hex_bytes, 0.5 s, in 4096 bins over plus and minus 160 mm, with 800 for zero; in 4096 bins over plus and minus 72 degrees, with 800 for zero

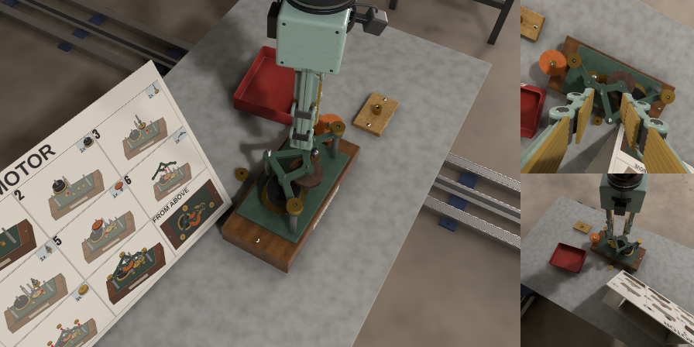R 72 641 553, 0 100 -1, -23 -1 -97, 42. Camera 834, 0 81 58, 100 0 0

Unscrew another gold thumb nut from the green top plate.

94E64781B7F97FDA41C2F
